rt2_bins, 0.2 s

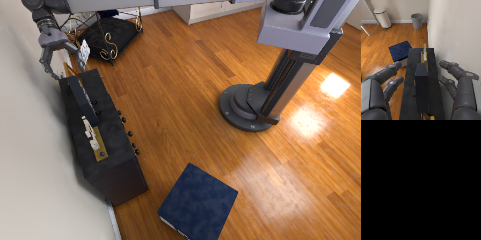R 802 731 745, -58 53 -61, 68 74 0, 77, tips 19 -46 146, 18 47 147, -18 47 147, -18 -46 147. Camera 254 1135 1225, 16 -56 -82, -95 -31 3

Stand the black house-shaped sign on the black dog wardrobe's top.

0 128 128 143 128 128 128 98 128 128 128 128 128 128 128 128 128 128 128 128
